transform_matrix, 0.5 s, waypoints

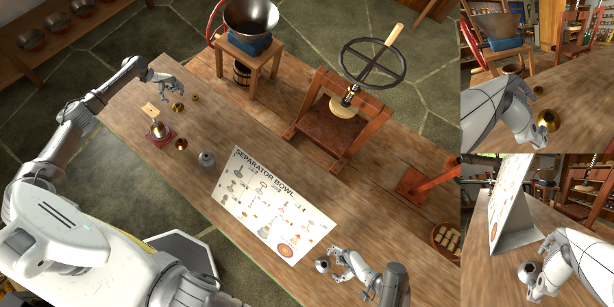R 367 -612 41, -27 42 -87, 86 51 -2, 38, tips 13 13 127, 16 88 129, 7 47 80, -11 43 71. L 751 288 47, -27 -42 -87, -86 51 2, 38, tips 13 -13 128, 16 -88 129, 7 -47 80, -11 -44 71. Base. Camera 155 -298 1155, 37 18 -91, 44 -90 0
right matrix: -0.433 0.860 -0.270 0.367 0.751 0.510 0.420 -0.612 0.498 -0.020 -0.867 0.041; gripper: 0.038; thumb: 0.013 0.013 0.127; index: 0.016 0.088 0.129; middle: 0.007 0.047 0.080; ring: -0.011 0.043 0.071
left matrix: -0.434 -0.860 -0.270 0.751 -0.750 0.510 -0.421 0.288 0.500 0.020 -0.866 0.047; gripper: 0.038; thumb: 0.013 -0.013 0.128; index: 0.016 -0.088 0.129; middle: 0.007 -0.047 0.080; ring: -0.011 -0.044 0.071
base: 0.000 0.000 0.000

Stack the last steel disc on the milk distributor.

right matrix: -0.438 0.856 -0.273 0.358 0.747 0.516 0.419 -0.593 0.499 -0.021 -0.866 0.004; gripper: 0.034; thumb: 0.014 0.017 0.124; index: 0.016 0.085 0.125
left matrix: -0.434 -0.860 -0.270 0.751 -0.750 0.510 -0.421 0.287 0.500 0.019 -0.866 0.047; thumb: 0.013 -0.013 0.127; ring: -0.011 -0.043 0.071
